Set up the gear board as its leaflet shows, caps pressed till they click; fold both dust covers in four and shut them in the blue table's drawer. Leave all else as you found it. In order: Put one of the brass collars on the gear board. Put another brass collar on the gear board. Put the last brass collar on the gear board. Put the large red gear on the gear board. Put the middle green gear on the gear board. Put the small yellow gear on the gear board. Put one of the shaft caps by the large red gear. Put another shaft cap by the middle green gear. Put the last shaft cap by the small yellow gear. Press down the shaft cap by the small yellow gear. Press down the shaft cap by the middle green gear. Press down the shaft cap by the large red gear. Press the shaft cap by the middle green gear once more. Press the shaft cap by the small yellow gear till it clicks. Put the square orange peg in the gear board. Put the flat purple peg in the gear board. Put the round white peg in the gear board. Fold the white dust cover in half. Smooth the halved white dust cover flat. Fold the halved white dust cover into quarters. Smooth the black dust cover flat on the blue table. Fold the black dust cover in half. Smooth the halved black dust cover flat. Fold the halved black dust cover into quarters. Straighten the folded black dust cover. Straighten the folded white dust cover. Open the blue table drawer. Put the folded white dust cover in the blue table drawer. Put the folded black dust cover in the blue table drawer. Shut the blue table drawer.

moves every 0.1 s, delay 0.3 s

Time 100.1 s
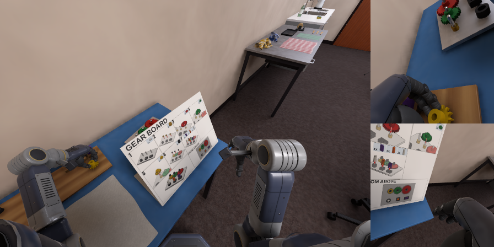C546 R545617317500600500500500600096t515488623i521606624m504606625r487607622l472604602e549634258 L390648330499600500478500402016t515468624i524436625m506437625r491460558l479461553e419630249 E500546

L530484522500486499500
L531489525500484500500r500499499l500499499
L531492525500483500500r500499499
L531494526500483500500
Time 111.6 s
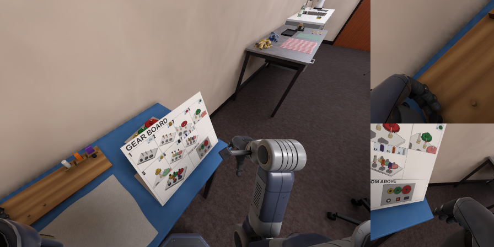C546 R545617318500600500500500600096t515488623i521606624m504606625r487607622l472604602e549634259 L339653270500600500565500424017t515470624i524438626m506438626r490460566l479461560e424632239 E500546

Li500506500
Lt501490497i499503498m500506498r500500499l500500499
Lt501483495i498504497m500508497r500500497l500500497
hold
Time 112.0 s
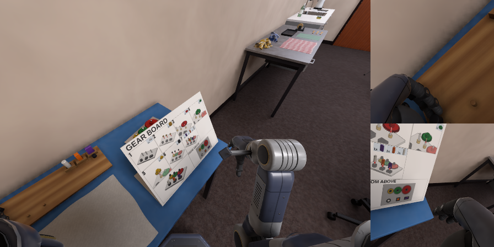C546 R545617318500600500500500600096t515488623i521606624m504606625r487607622l472604602e549634259 L339653270500600500565500424014t515471625i524445626m506440626r490460566l479461560e424632239 E500546

Lt501485496i499505498m499508497r500500497l500500497
Lr500500497
Ll500500498
Lm500509496r500500497l500499498
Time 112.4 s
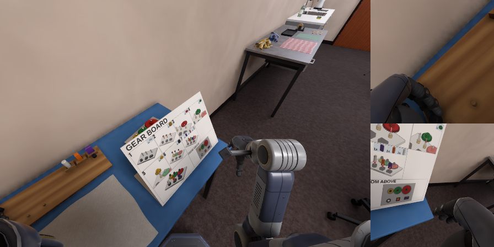C546 R545617318500600500500500600096t515488623i521606624m504606625r487607622l472604602e549634259 L339653270500600500565500424010t515468624i523445625m507441625r491460563l479461557e424632239 E500546

L500498499
L500492499r499500497l500499498
L501484500
L503472500r500499498l500499498
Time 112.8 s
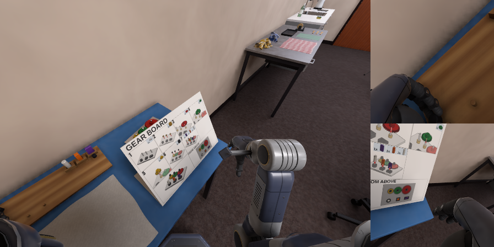C546 R545617318500600500500500600096t515488623i521606624m504606625r487607622l472604602e549634259 L339653270500600500565500424010t516467624i524445625m506440626r491460560l479460554e423632239 E500546

L507463503500501500500
L517467514500503500500
L526478526500506500500t501485495m499510495r499498499
L531487533500507499500t501483495i498506498m499511495
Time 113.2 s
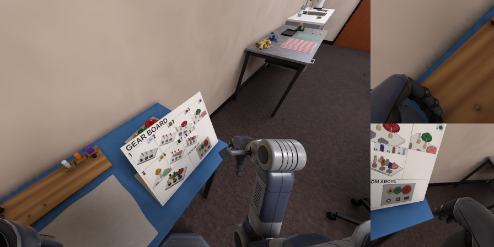C546 R545617318500600500500500600096t515488623i521606624m504606625r487607622l472604602e549634259 L340644270499600500565500424010t516468624i524445625m507440626r490460557l478459552e419631240 E500546

L532491534500508499500t501481494i498507498m499512495
L532494534500508500500t501483495i499506498m499511496r500499499
L532495534500508500500t500486496i499505498m499510496l500500499
L532495535500509499500t500487496
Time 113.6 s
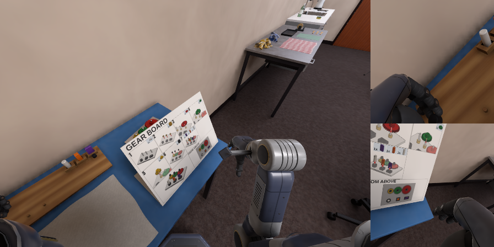C546 R545617318500600500500500600096t515488623i521606624m504606625r487607622l472604602e549634259 L351635282500600500558500418009t516467624i523445625m506441625r490458556l478459551e421631242 E500546

L532496535501509499500
L532497535501508500500e503500503
L532497535500508500500
L532497535500509500500
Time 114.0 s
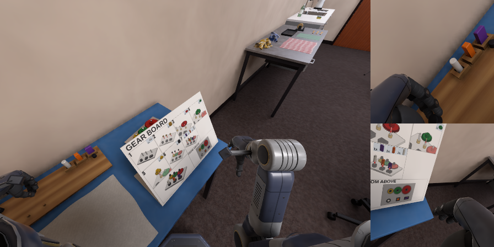C546 R545617317500600500500500600096t515488623i521606624m504606625r487607622l472604602e549634259 L365633298500600499547499412009t516467624i523445625m506441626r490457555l478458551e424632245 E500546

L532498535501509500500
L532498534501510500500t499487496i500501500m500510495
L532498534500510500500
L531498534500511500500
